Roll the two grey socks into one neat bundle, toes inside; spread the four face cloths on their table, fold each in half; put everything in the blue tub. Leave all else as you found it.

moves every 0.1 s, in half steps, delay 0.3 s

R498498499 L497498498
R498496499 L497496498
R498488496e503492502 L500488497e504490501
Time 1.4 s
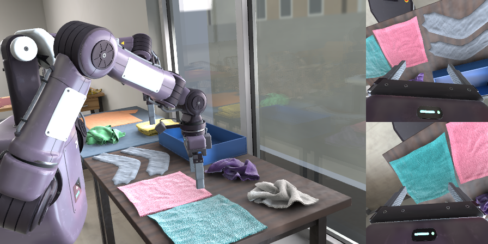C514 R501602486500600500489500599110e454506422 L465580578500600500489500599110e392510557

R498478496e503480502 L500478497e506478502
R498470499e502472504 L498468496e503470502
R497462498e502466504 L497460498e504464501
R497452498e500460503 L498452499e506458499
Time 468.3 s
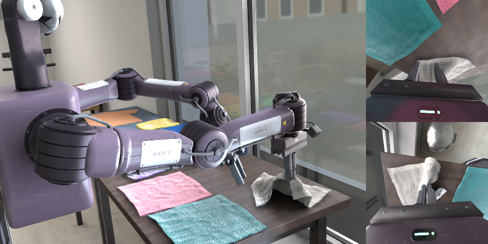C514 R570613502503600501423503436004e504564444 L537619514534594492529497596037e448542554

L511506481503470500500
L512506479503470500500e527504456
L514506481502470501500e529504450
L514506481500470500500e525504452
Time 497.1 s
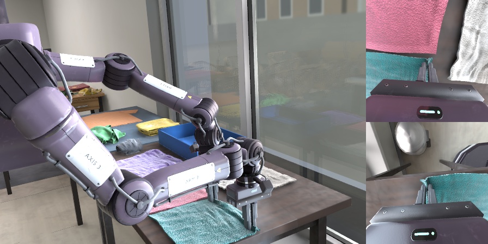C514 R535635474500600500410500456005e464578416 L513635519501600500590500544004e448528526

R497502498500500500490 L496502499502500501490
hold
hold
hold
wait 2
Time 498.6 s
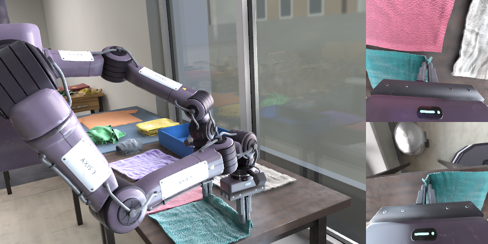C514 R530628472500600500410500456004e460581414 L508628516500600501590500544004e445523532

R460474481 L457474481
R460478481 L459478482
R458482479e480510480 L460482481
R459488478e478510476 L458490479
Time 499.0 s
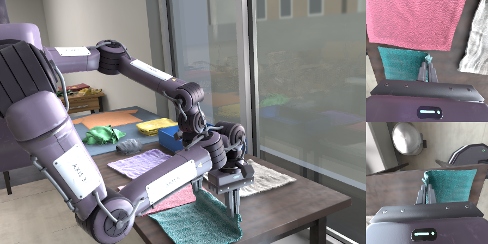C514 R523622468500600500410500456004e454584411 L501622513500600501590500545004e441518539

R458498477e475510477 L456498478
R456506478 L456504478
R458512479 L457512481
R461516482 L460516481e493508507
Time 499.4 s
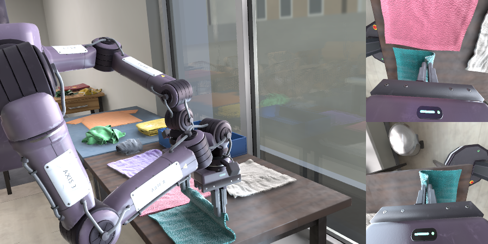C514 R513618463500600500410500456004e448587406 L491619508500600501590500544004e437515544

R465520484 L463520483e494508505
R467522484 L467522484e495508504
R472526484 L472524484
R473530486 L471528486
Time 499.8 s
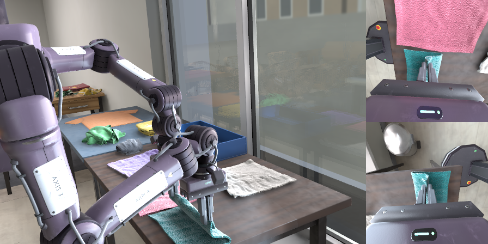C514 R504622459500600500410500456004e441589400 L482622504500600500590500544004e434517546

R473536486 L472536487
R475534487 L475534490
R483522493 L485520494
L495506496
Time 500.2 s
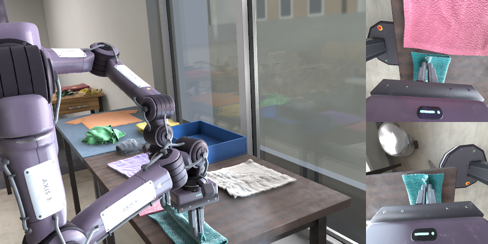C514 R499627457500600500410500456004e435590394 L477627501500600500590500544004e433520547

hold
hold
hold
hold
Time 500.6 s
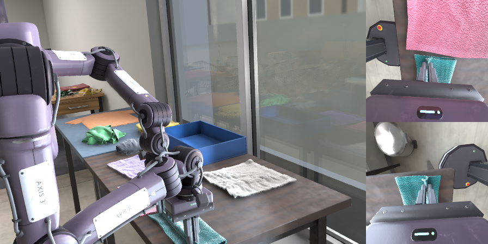C514 R495632455500600500410500456004e432590391 L473632500500600501590500544004e433523547

R497498498500500500510 L497498498500500500510
R495498496500500500523 L494498498500500500523
R494500495 L492500497
R492500494500500500536 L491500496500500500536
R489500495 L489498495
R487498493 L487496493
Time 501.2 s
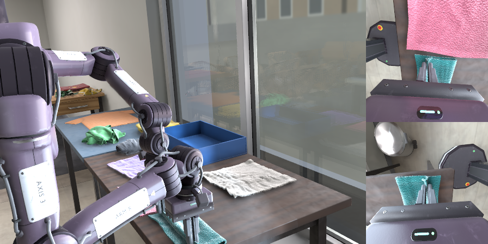C514 R495632455500600500410500456004e432590391 L473632500500600500590500544004e433523547

R486490492 L486492492
R483484490 L484484491
R484476491 L484474491
R486470492 L486468492
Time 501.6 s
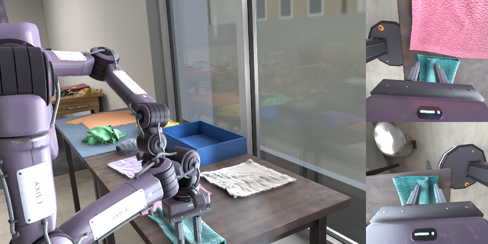C514 R493632454500600500410500456040e430590389 L471632499500600500590500544040e432523547

R492464497 L494464498
R502460501 L502462501
R509464504 L508466503e500474503
R513472507e519502519 L513472507
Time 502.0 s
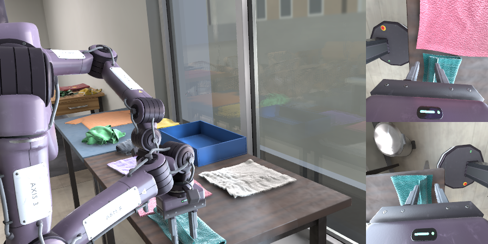C514 R490628453500600500410500456040e429590388 L468628497500600500590500544040e431521549

R517482510 L517482507
R521492512 L522492511
R528500516 L527498517
R536498521 L535498523
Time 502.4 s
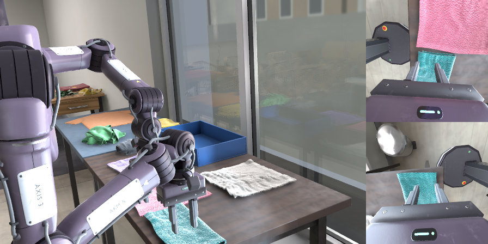C514 R492620453500600500410500456040e431590390 L469620498500600500590500545040e430516549

R543498529 L543498529
R550498534 L551498532
R557498537 L557498537
R562496540 L562498540
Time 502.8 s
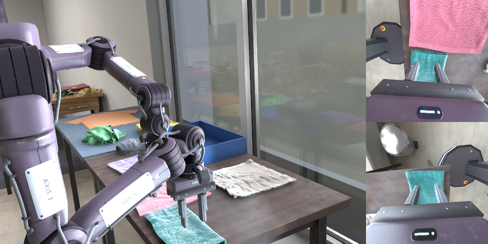C514 R498619457500600500410500456040e437590396 L476619502500600500590500544040e431515549

R569498545 L568498547
R574498551 L574498548
R582498554 L580498553
R579496555 L578498552
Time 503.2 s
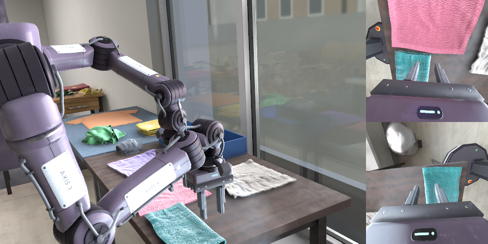C514 R511619466500600500410500456040e447587406 L489618510499600500590500544040e434515546

R548496532 L548498532
hold
L496496499
hold
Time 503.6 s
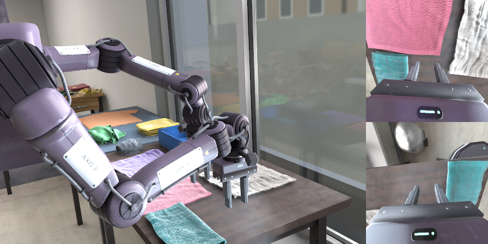C514 R529619478500600500410499456040e462578418 L507619522499600500590501544040e442517538

hold
hold
R503502500 L501502498
R503502500 L498502499
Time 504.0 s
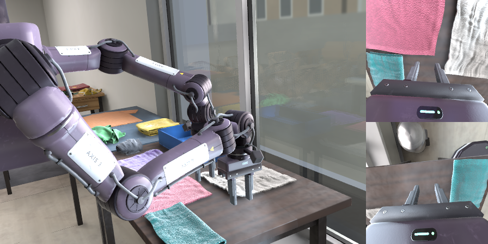C514 R530618479500600500410500456040e463577419 L508618524500600500590500544040e442517537

L497500498
hold
hold
hold
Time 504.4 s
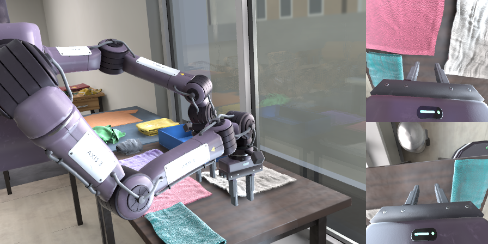C514 R531619479500600500410500456040e464577419 L509619524500600500590500544040e443517537

B501503500
B503512500
B506525500
B509537500
